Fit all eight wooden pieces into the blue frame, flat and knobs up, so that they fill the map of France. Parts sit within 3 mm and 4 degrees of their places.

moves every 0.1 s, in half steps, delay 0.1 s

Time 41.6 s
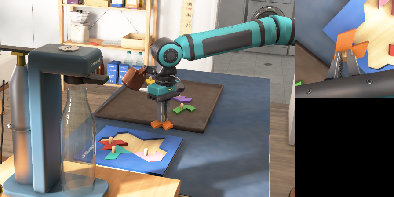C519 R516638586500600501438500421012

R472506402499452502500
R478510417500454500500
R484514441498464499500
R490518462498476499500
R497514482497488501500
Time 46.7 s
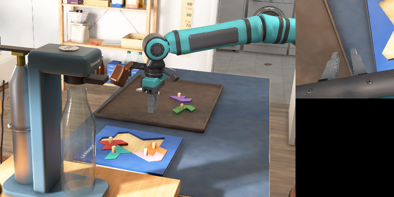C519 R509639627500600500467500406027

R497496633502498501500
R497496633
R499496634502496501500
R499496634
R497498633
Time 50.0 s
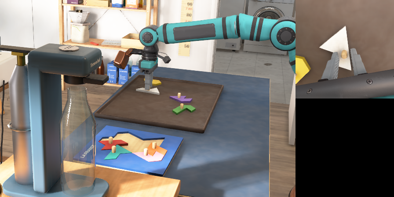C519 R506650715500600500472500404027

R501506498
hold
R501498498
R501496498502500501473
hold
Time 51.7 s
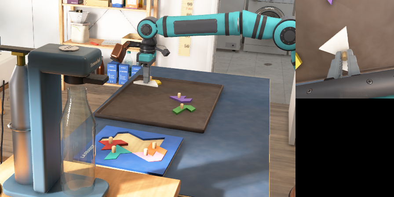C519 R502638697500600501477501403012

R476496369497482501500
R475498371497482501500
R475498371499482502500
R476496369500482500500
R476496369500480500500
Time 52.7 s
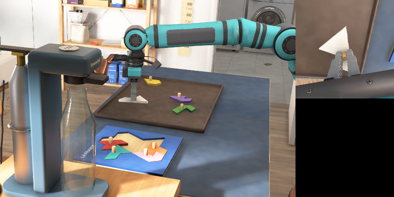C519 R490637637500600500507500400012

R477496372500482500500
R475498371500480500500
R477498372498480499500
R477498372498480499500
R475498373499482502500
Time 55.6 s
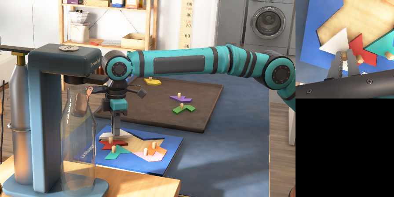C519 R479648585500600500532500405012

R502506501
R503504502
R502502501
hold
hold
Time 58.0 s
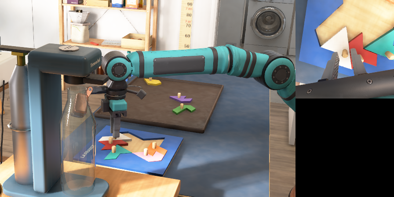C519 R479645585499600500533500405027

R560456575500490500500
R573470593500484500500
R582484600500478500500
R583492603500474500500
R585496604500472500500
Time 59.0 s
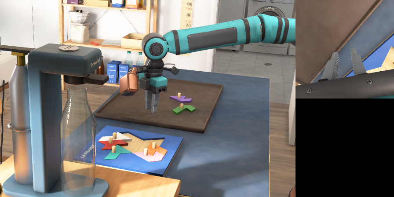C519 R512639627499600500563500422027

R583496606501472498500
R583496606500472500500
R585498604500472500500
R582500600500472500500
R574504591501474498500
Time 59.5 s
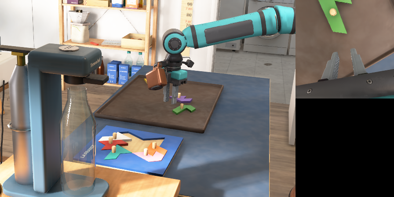C519 R531640652500600499579500439027

R562508579501478498500
R545516557500484500500
R531520537500488500500
R518516520
hold
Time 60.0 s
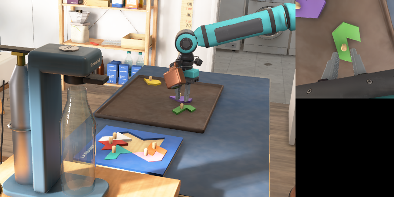C519 R539643662500600499585500448027

hold
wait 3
R501498498
hold
R501498498
hold
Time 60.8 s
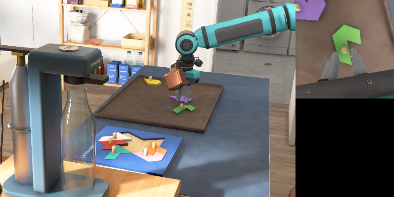C519 R539644662500600499585500448027

hold
R502512501
R502526501
R502534501
R500530500
R500520500
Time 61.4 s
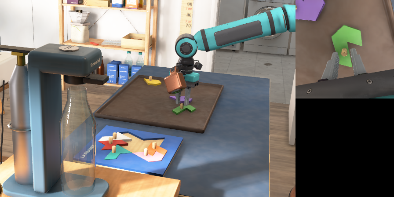C519 R539648662500600499585500448027

R503512499
R503504499
hold
hold
R502498501500500500473
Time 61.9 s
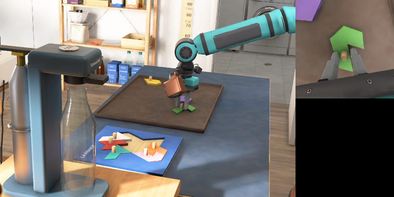C519 R539651662500600499585500448027

hold
hold
hold
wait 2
R502474501
R499450497
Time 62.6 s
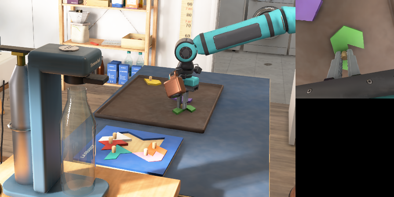C519 R539649662500600500585500448012

R489430479500508500500
R475432457500518500500
R454448428500536500500
R441468408500552500500
R430484395500568500500
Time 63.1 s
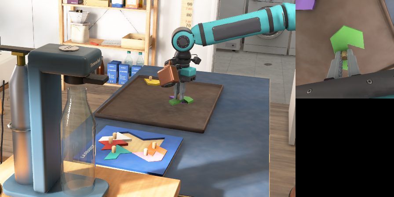C519 R532638651500600500574500433012

R427494391500576500500
R429496390501580503500
R430496391501582503500
R430496391499582502500
R430498391499582502500
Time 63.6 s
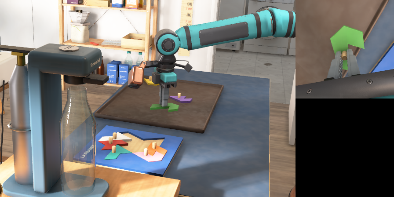C519 R515637625500600500517500401012

R430498391499582502500
R430498391500582500500
R431498393500582500500
R432502396500582500500
R440504406499578502500
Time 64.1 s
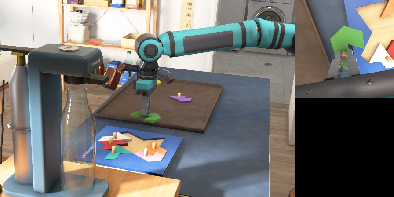C519 R501638603500600501462501408012

R448508420499570502500
R463514441499554502500
R476520462500536500500
R489514479500518500500
hold
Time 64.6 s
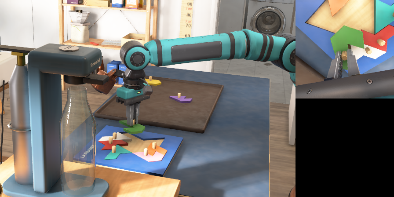C519 R492642590500600501430501429012

hold
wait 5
R502496504
hold
hold
hold
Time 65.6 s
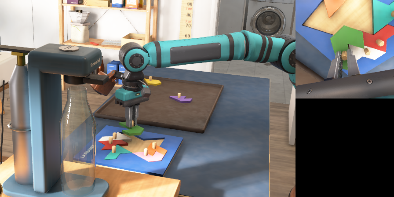C519 R492642590500600500429500429012

hold
R502508501500502500500
R502522501
R502528501
R503526502
R503518502
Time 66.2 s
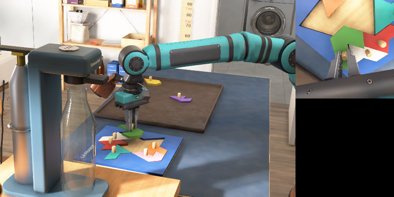C519 R492646590500600501429501430012

R503514502
R502508501
R502506501
R502506501
R502506501
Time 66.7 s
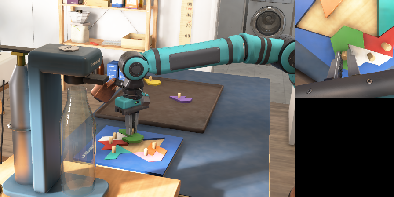C519 R492649590500600501429500430012

hold
hold
hold
R500496504
R499498506499498502500
R499500506
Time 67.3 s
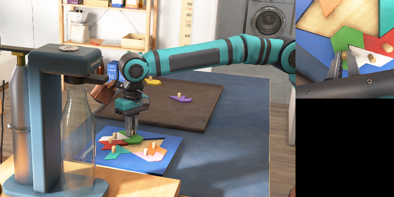C519 R492650591500600500429500430012

R501502503
R500502500
hold
hold
R502498501
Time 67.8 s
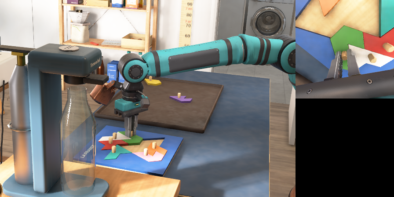C519 R491651591500600500429500429012

hold
hold
R502498501500500500515
hold
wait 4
R502472501
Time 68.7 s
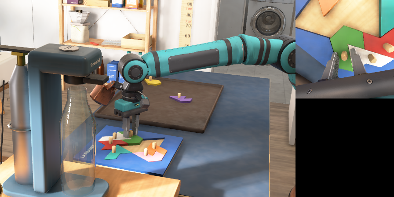C519 R491651591500600500429500429027

R503450507500498500500
R514434527500496500500
R527440556500492500500
R543454588500484500500
R551472610500476500500
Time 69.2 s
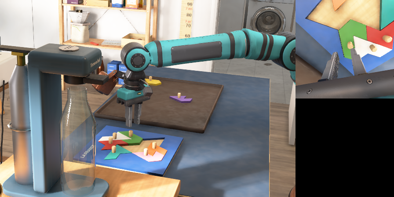C519 R496640601500600500434500425027

R557486623500466500500
R559494624500460500500
R561496625500456500500
R558496625500456500500
R558496625500454500500
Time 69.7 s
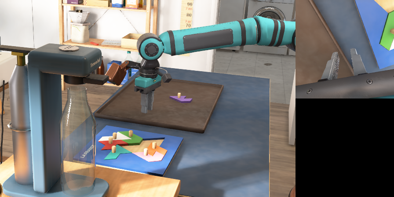C519 R508639628500600500460500408027

R558496625500454500500
R561496625502454501500
R560496626502456501500
R558496625502456501500
R558498625501456498500
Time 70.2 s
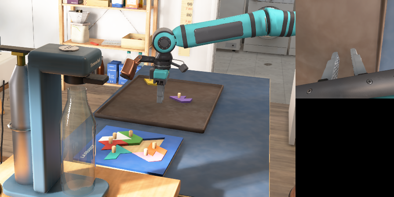C519 R519639653499600500490500400027

R559498624501456498500
R559498624500456500500
R559498624500454500500
R556500620500456500500
R553504611501460498500
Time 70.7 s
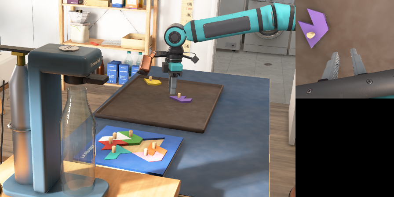C519 R532639679500600499525499403027

R544510594502466501500
R533516569502476501500
R523520547502484501500
R513516524501492498500
hold
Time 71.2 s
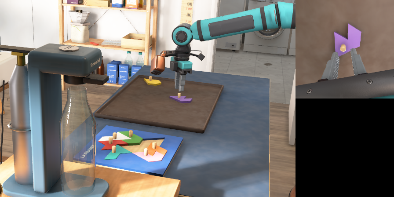C519 R538643694500600500542500409027

hold
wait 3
R501498498
R500498496
hold
hold
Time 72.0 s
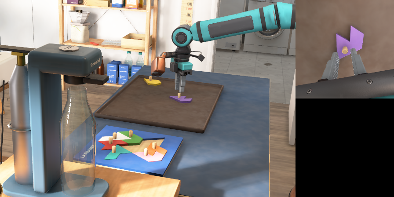C519 R538644694500600500542500409027

hold
R503512499
R503526499
R502534501
R500530500
R503522499
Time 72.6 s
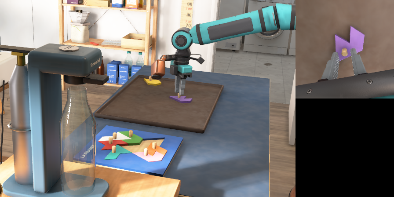C519 R538648694500600500542500409027

R501512498
R503504499
hold
R503498499500500500473
hold
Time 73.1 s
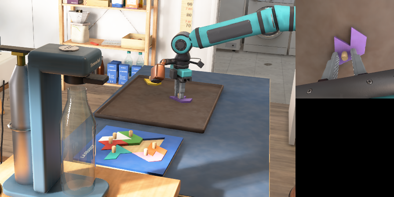C519 R538651694500600500542500409027

hold
hold
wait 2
R500474500
R500450496
R497430475500506500500
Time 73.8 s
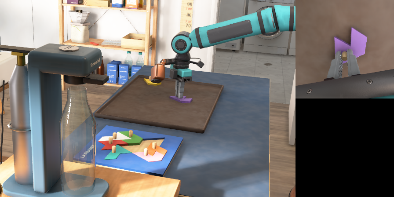C519 R538647694500600500542500409012

R490432447500514500500
R481448412500528500500
R474468387500540500500
R472484371500556500500
R471492366499566502500
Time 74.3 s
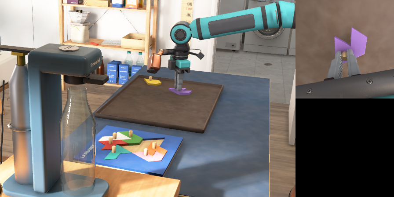C519 R535638679500600500525500403012

R471496366499572502500
R472496367499574502500
R471496369500576500500
R471498369500576500500
R470498368500576500500
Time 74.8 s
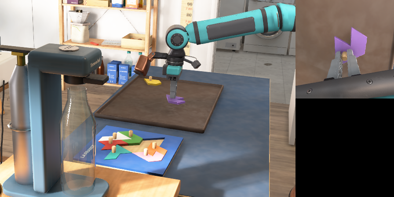C519 R528637650500600501470501405012

R470498368499576502500
R472496367499576502500
R472498367499576502500
R471498369498576499500
R471498369498574499500
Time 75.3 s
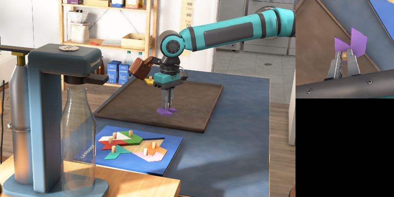C519 R521637620500600501423500437012

R470500370498574499500
R472500371500574500500
R477504383500568500500
R479508399499558502500
R485514428499542502500
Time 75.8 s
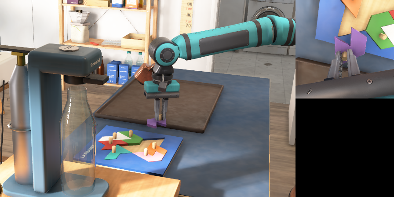C519 R515638593500600501401500487012

R489518452497528501500
R496514476
hold
hold
R502498501500500500500
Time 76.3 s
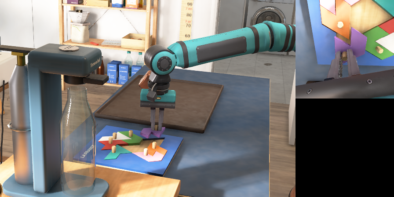C519 R513641584500600500400500503012

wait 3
R503496502
hold
R502496504
hold
hold
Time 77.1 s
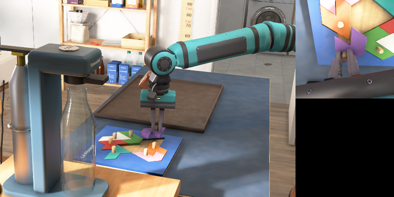C519 R513642584500600500400500503012

hold
R503508499
R503520499500502500500
R503526499
R502524501
R503518502
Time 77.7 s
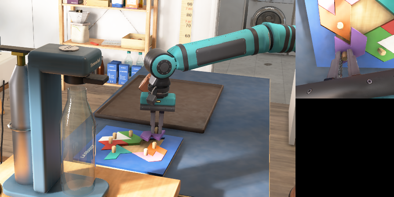C519 R513645584500600500400500504012

R503514502
R502510501
R502506501
R502506501
R502504501
